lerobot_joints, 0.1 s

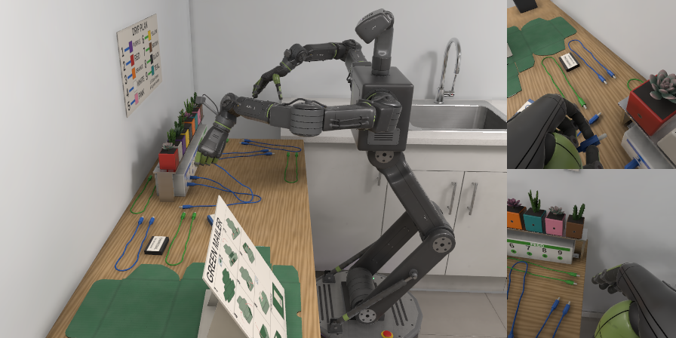R joints -3 100 14 127 -96 54 -111, 430 -299 199, 11 41 -91, 96 -27 0, 96, tips 15 -12 123, 21 106 124, 4 106 125, -13 107 122, -28 104 102. L joints 100 40 -101 84 63 -83 134, 633 271 128, 38 -26 -89, -22 -96 19, 2, tips 17 -34 106, 18 -57 107, 6 -45 63, -10 -42 56, -22 -41 51. Torso joints 432. Base. Camera 357 1709 764, 6 -91 -41, -100 -6 -1
{"right_j1.pos": -2.7, "right_j2.pos": 99.6, "right_j3.pos": 14.5, "right_j4.pos": 126.9, "right_j5.pos": -96.4, "right_j6.pos": 54.4, "right_j7.pos": -110.8, "right_grip.pos": 100, "right_thumb_x.pos": 14.9, "right_thumb_y.pos": -12.1, "right_thumb_z.pos": 123.0, "right_index_x.pos": 21.1, "right_index_y.pos": 105.7, "right_index_z.pos": 124.2, "right_middle_x.pos": 3.9, "right_middle_y.pos": 106.3, "right_middle_z.pos": 125.3, "right_ring_x.pos": -12.5, "right_ring_y.pos": 106.7, "right_ring_z.pos": 121.6, "right_little_x.pos": -28.1, "right_little_y.pos": 104.4, "right_little_z.pos": 102.2, "left_j1.pos": 100.1, "left_j2.pos": 39.9, "left_j3.pos": -101.2, "left_j4.pos": 83.7, "left_j5.pos": 63.4, "left_j6.pos": -82.9, "left_j7.pos": 134.1, "left_grip.pos": 2, "left_thumb_x.pos": 17.2, "left_thumb_y.pos": -34.5, "left_thumb_z.pos": 105.6, "left_index_x.pos": 18.5, "left_index_y.pos": -57.2, "left_index_z.pos": 107.5, "left_middle_x.pos": 6.3, "left_middle_y.pos": -44.9, "left_middle_z.pos": 63.0, "left_ring_x.pos": -9.9, "left_ring_y.pos": -41.9, "left_ring_z.pos": 56.5, "left_little_x.pos": -21.8, "left_little_y.pos": -41.4, "left_little_z.pos": 51.2, "t1.pos": 431.8, "forward.pos": 0.0, "left.pos": 0.0, "turn_left.pos": 0.0}

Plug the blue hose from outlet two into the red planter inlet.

{"right_j1.pos": -2.4, "right_j2.pos": 99.3, "right_j3.pos": 14.4, "right_j4.pos": 127.1, "right_j5.pos": -96.5, "right_j6.pos": 54.7, "right_j7.pos": -110.7, "right_grip.pos": 100, "right_thumb_x.pos": 14.9, "right_thumb_y.pos": -12.0, "right_thumb_z.pos": 123.1, "right_index_x.pos": 21.1, "right_index_y.pos": 105.6, "right_index_z.pos": 124.2, "right_middle_x.pos": 3.9, "right_middle_y.pos": 106.3, "right_middle_z.pos": 125.3, "right_ring_x.pos": -12.6, "right_ring_y.pos": 106.7, "right_ring_z.pos": 121.6, "right_little_x.pos": -28.2, "right_little_y.pos": 104.3, "right_little_z.pos": 102.2, "left_j1.pos": 99.2, "left_j2.pos": 36.8, "left_j3.pos": -100.5, "left_j4.pos": 77.8, "left_j5.pos": 63.9, "left_j6.pos": -82.9, "left_j7.pos": 133.9, "left_grip.pos": 0, "left_thumb_x.pos": 19.2, "left_thumb_y.pos": -38.5, "left_thumb_z.pos": 103.7, "left_index_x.pos": 19.5, "left_index_y.pos": -52.4, "left_index_z.pos": 105.4, "left_middle_x.pos": 6.3, "left_middle_y.pos": -44.9, "left_middle_z.pos": 62.0, "left_ring_x.pos": -9.9, "left_ring_y.pos": -42.9, "left_ring_z.pos": 55.5, "left_little_x.pos": -21.4, "left_little_y.pos": -41.5, "left_little_z.pos": 51.2, "t1.pos": 431.8, "forward.pos": 0.0, "left.pos": 0.0, "turn_left.pos": 0.0}
